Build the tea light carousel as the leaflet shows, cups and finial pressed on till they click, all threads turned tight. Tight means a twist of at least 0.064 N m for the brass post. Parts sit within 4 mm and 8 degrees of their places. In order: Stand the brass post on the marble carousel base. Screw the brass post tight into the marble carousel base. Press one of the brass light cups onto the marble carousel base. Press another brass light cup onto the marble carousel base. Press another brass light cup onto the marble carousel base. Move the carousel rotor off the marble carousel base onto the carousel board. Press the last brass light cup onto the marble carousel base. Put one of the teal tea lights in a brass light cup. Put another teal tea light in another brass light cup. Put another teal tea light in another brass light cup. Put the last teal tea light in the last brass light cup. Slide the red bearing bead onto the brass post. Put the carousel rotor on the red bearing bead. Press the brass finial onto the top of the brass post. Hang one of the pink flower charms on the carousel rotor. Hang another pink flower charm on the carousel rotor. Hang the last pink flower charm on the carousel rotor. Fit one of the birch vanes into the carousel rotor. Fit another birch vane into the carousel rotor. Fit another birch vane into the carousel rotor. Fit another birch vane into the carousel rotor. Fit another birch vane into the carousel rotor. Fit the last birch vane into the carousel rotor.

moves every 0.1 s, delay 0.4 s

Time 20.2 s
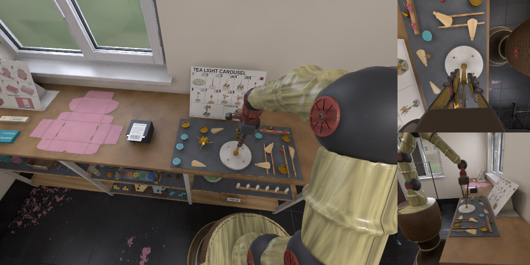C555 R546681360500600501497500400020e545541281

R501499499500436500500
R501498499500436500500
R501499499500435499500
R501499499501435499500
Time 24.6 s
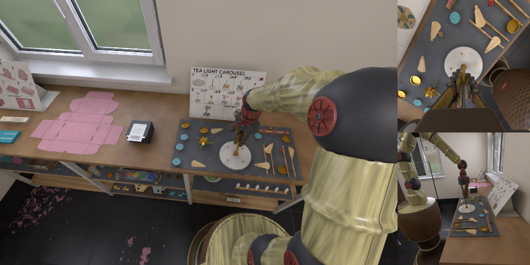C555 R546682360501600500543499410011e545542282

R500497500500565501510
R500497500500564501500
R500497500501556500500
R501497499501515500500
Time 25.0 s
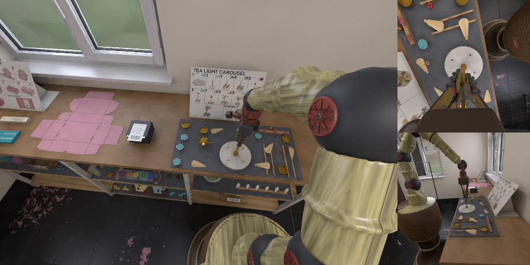C555 R546682360500600500457500410011e545542282

R501499498500469500500
R501499499500441500500
R501499499500435500500
R501499499500435500500
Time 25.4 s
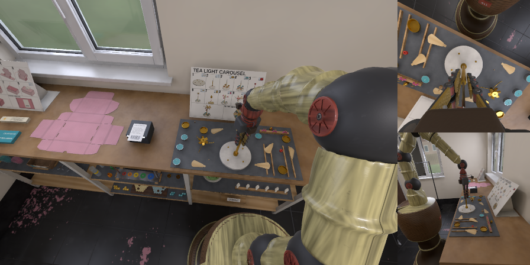C555 R546681360500600500405500469020e545542282

R501499498500436499500
R501499499501436499500
R501498499501435500500
R501498499500435500500
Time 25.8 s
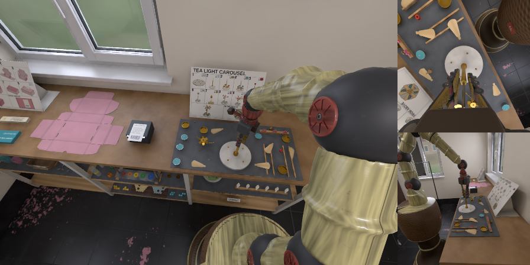C555 R546682360500600500454500411021e545542282

R501498499500436500500
R501499499500436499500
R501499499500435499500
R501498499500435499500
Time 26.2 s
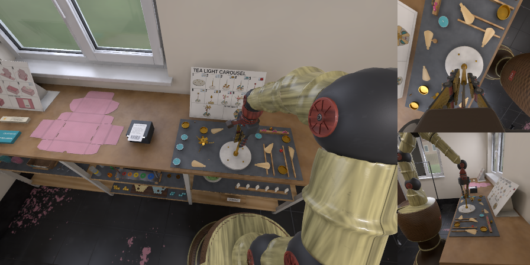C555 R546682360500600501541501409021e545542281

R501498499500435500500
R501498499500436500500
R501499499500436500500
R500499499501435500500
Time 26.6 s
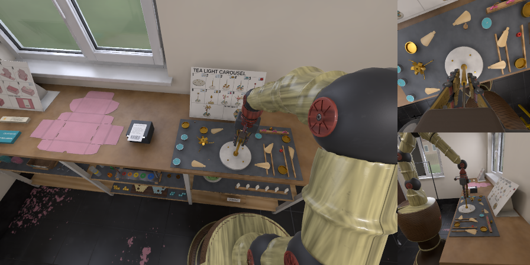C555 R546682360500600500597500475021e545542282

R501499499501435500500
R501498499501435499500
R501498499500436499479
R500498499500436499500
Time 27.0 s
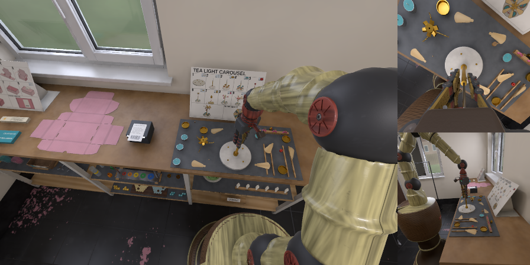C555 R546682360500600500580500560021e545542282

R501499499500440500500
R501499499501460500500
hold
R501498499500497500500
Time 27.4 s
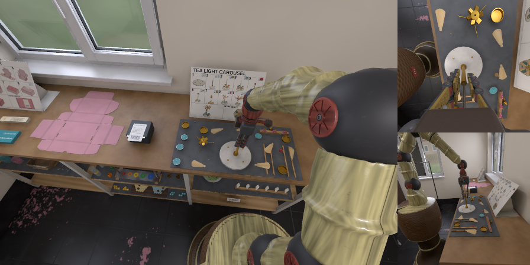C555 R546681360500600500503500600021e545542282

hold
hold
hold
hold
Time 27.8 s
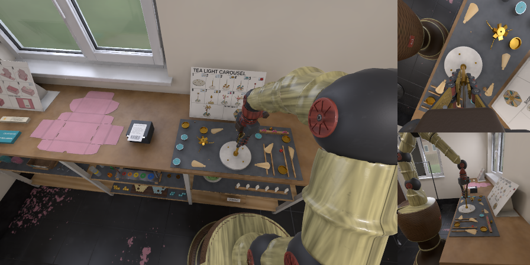C555 R546682360500600501458500591012e545542281

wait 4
R501497499500525500500
R501497499500550500500
R501497499500563501500
R501497498500564501500
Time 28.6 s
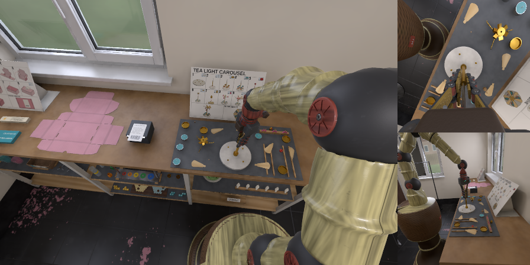C555 R546682360500600500458500591011e545542282

R501497498500565501500
R501497498500565500500
R500497498500565501500
R500497499500564501500
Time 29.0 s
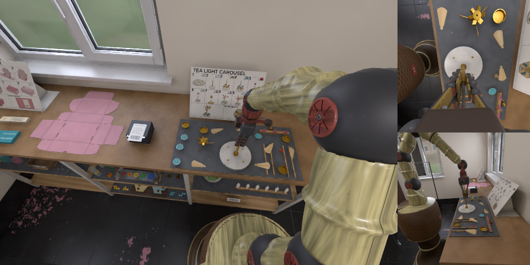C555 R546682360500600500522500598011e545542281

R500497499500564501500
R500497499499565501500
R500497499500565501500
R500497499500565501500
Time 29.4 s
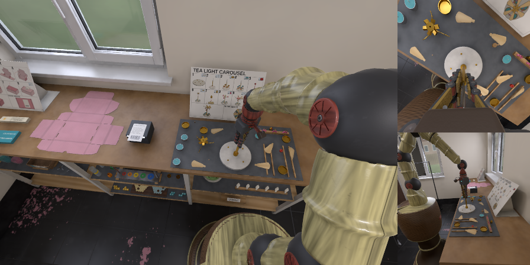C555 R546682360500600501590500543011e545542281

R500497499500564501500
R500497499500565501500
R500497499501565501500
R500497499501565501500
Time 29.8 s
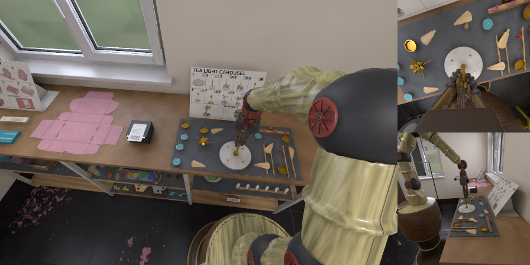C555 R546682360501600500590499457011e545542281

R500497500501564501500
R500497500500564501500
R500497500500565501500
R501497500501565501510
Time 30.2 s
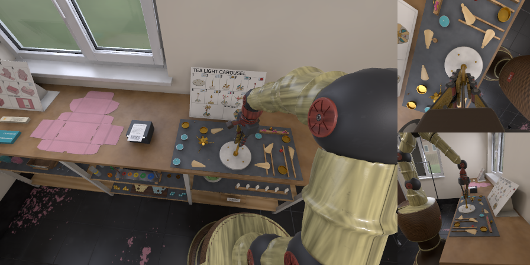C555 R546682360501600500522500403011e545542281

R501497500501565501509
R501497500501556501500
R501497499501515500500
R501497499500469500500
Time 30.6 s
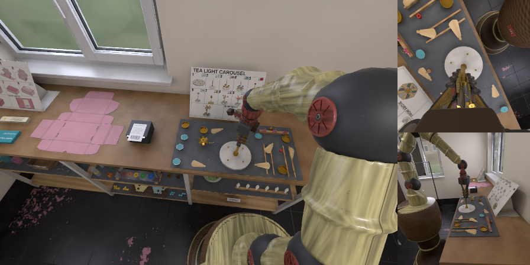C555 R546682360500600500438500422011e545542282

R501499498500441500500
R501499499500435500500
R501499498500435500500
R501499498500436499500
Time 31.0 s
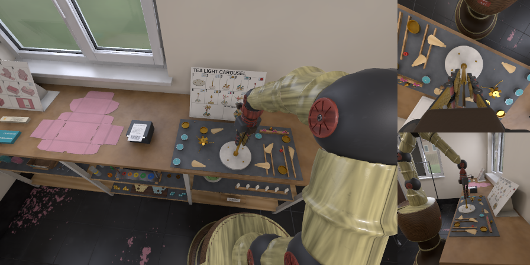C555 R546681360500600501409501458020e545542281

R501499499501436500500
R501499499501435500500
R501498499500435500500
R501498499500435499500
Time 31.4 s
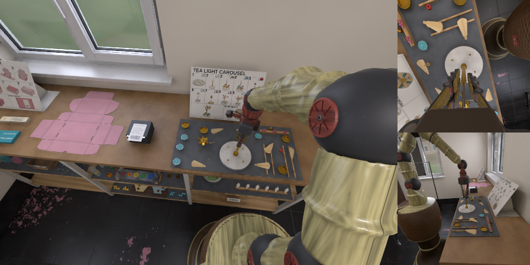C555 R546681360500600500475500403020e545542281

R500498499500436499500
R501499499500436499500
R501499499500435500500
R501499499500435500500
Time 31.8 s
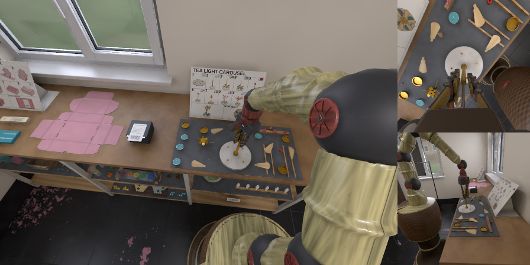C555 R546681360500600500560500420020e545542281

R501498499501436500500
R501498499501436500500
R501498499500435499500
R501499499500435499500
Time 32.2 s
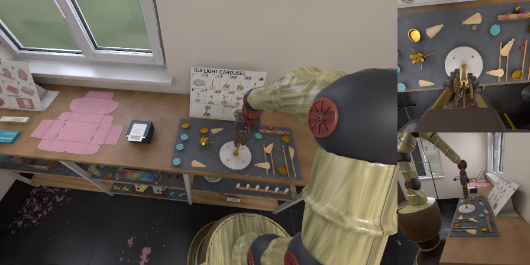C555 R546682360500600500600500497020e545542281

R501499499500435499500
R501499499501436500500
R501498499501436500500
R501498499500436500500
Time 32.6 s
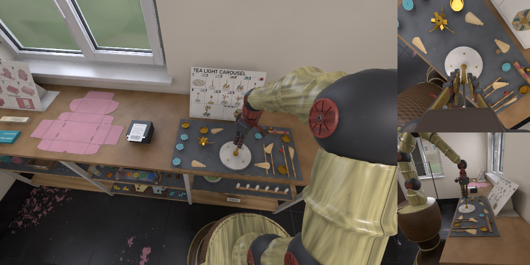C555 R546681360500600500565500576020e545542281

R501498499500435499500
R500499499500435499480
R500499499501435500500
R501498499501440500500
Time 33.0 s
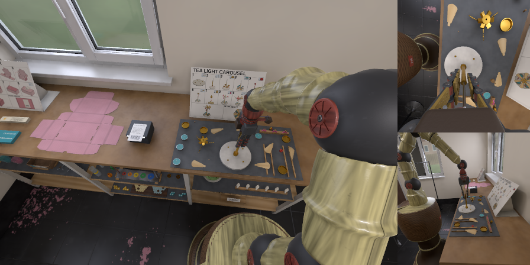C555 R546681360500600500481499598020e545542281

R502498499500461500500
R501498499500483500500
hold
hold
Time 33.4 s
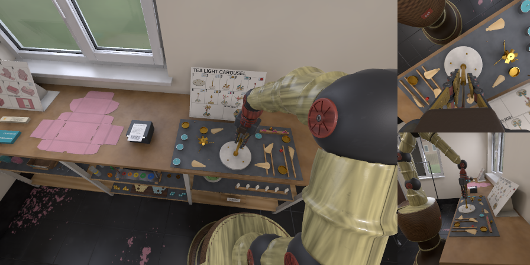C555 R546682360500600500412500547019e545542281

hold
hold
hold
R501499499500525500500
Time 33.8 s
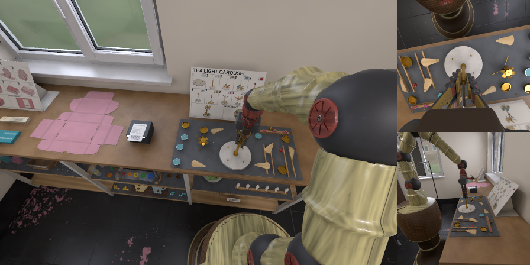C555 R546681360500600500403500523011e545542281

R501499499500550500500
R501499498500564500500
R501499498500564501500
R501499498500565501500
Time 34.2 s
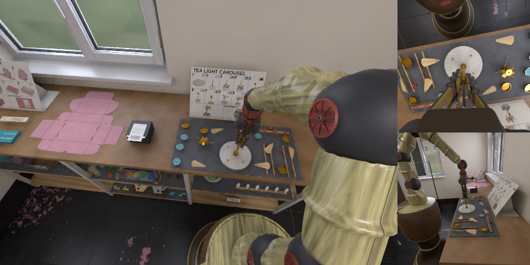C555 R546681360500600500403500525011e545542281

R501498498500565501500
R500498499500565501500
R500498499500564501500
R500498499500564501500
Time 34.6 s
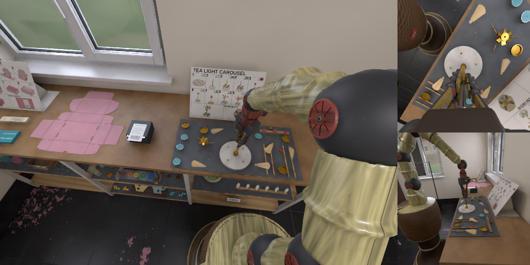C555 R546681360500600501456500590011e545542281

R500498499500565501500
R500498499500565502500
R500498499500565502500
R500498499500564501500
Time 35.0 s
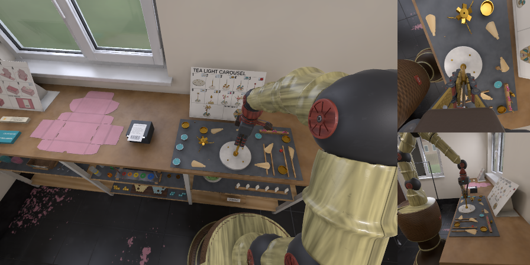C555 R546681360501600501543499590011e545542281

R500498499500564501500
R500498499500565501500
R500498499500565501500
R500498499500565501500
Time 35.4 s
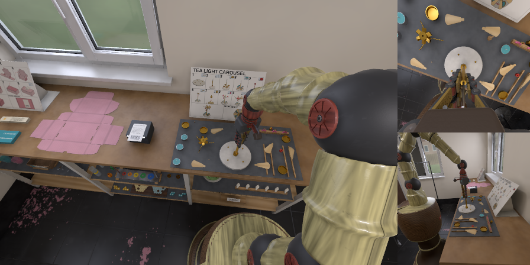C555 R546682360500600500598500522011e545542281

R500498500501565501500
R500498500501565501500
R501498500501564501500
R501498500501564501500
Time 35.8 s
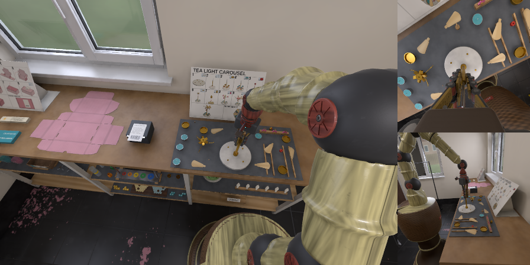C555 R546682360501600500578499438011e545542281

R501498500501564501500
R501498499501565501500
R501498499501565501510
R501499499500495500509
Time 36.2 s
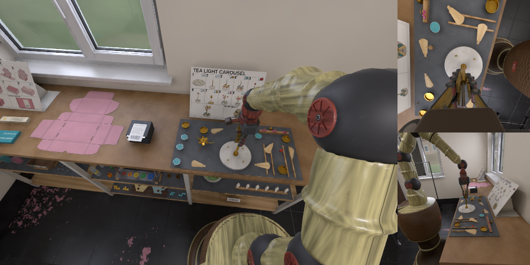C555 R546682360500600499501499400011e545542282

hold
hold
hold
hold
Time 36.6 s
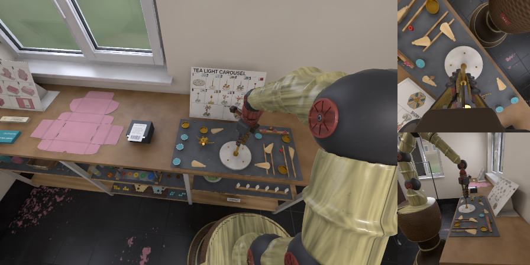C555 R546682360500600500425500434011e545542281

R501498498500500500480
hold
hold
hold
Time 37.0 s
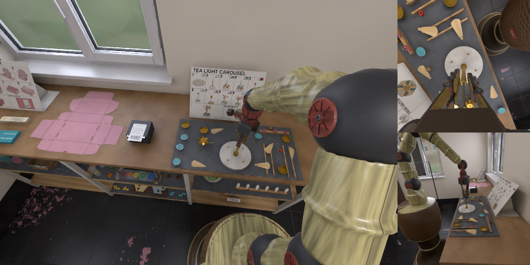C555 R546682360500600500451500413020e545542282

hold
hold
hold
R501498499500506500500
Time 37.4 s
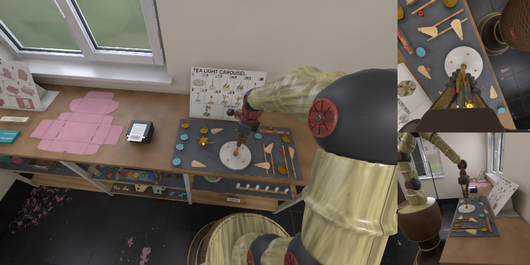C555 R546682360500600500451500413011e545542281

R501498499500514500500
R501498499500519500500
R501498499500520501500
R501498499500514501500
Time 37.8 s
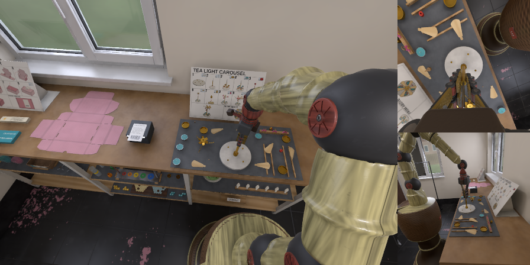C555 R546682360500600500451500413011e545542281

hold
hold
R501499499500501500525
hold
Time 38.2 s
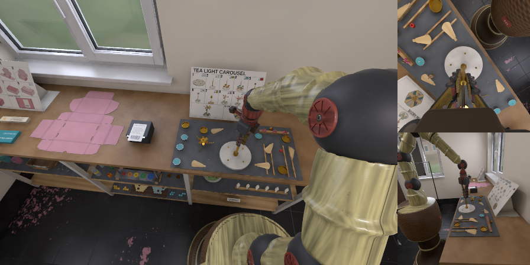C555 R546682360500600500431499427011e545542281

hold
hold
hold
R501498499
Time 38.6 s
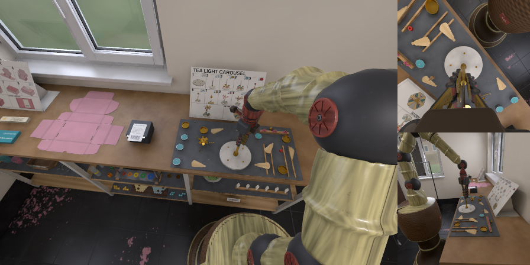C555 R546682360499600500429499429011e545542281

hold
hold
hold
R496499504
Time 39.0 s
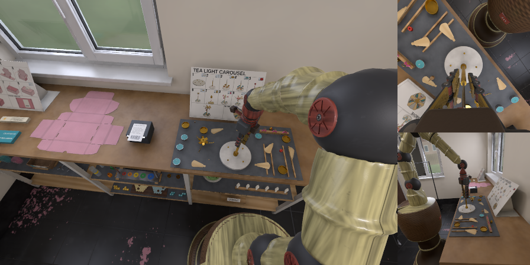C555 R546682360499600500429499430028e545542282

R490499510
R479500521500498500500
R470501530501494500500
R463508535501479500500
R462517535501461500525
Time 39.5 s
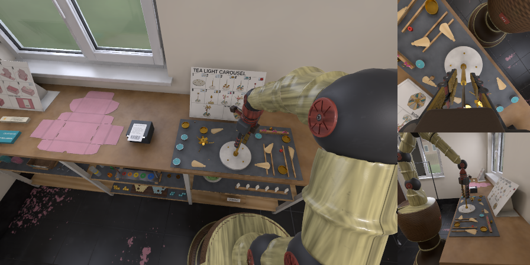C555 R546682360499600500429499430036e545542282

R462520534500448500500
R462517535501444500500
R461512536501443501500
R461511535501444501500
